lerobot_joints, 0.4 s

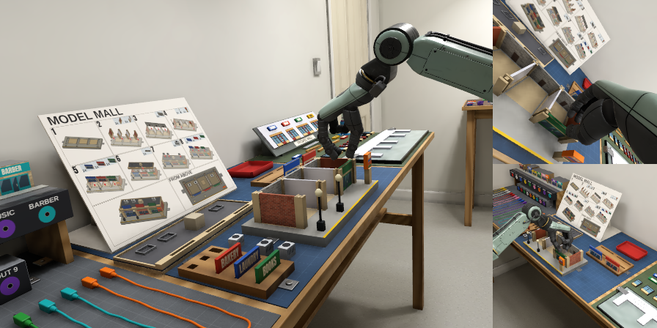R joints 20 -2 119 -13 -76 -4, 513 -203 107, -5 -25 -97, 93 -37 5, 14, tips 19 39 149, 31 72 150, 9 72 150, -14 48 79. Torso joints 756. Base. Camera 523 670 281, 24 -95 -21, -97 -23 -10
{"j1.pos": 19.9, "j2.pos": -2.2, "j3.pos": 118.7, "j4.pos": -13.2, "j5.pos": -76.5, "j6.pos": -4.4, "grip.pos": 12, "thumb_x.pos": 19.1, "thumb_y.pos": 39.4, "thumb_z.pos": 148.9, "index_x.pos": 31.3, "index_y.pos": 72.5, "index_z.pos": 150.3, "middle_x.pos": 8.6, "middle_y.pos": 72.5, "middle_z.pos": 149.7, "ring_x.pos": -13.5, "ring_y.pos": 48.4, "ring_z.pos": 79.5, "t1.pos": 756.0, "forward.pos": 0.0, "left.pos": 0.0, "turn_left.pos": 0.0}

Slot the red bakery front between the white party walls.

{"j1.pos": 28.8, "j2.pos": 7.3, "j3.pos": 111.4, "j4.pos": -6.8, "j5.pos": -77.6, "j6.pos": -13.4, "grip.pos": 12, "thumb_x.pos": 19.1, "thumb_y.pos": 39.0, "thumb_z.pos": 148.9, "index_x.pos": 31.3, "index_y.pos": 72.6, "index_z.pos": 150.3, "middle_x.pos": 8.5, "middle_y.pos": 72.7, "middle_z.pos": 149.7, "ring_x.pos": -13.5, "ring_y.pos": 48.7, "ring_z.pos": 79.1, "t1.pos": 756.0, "forward.pos": 0.0, "left.pos": 0.0, "turn_left.pos": 0.0}
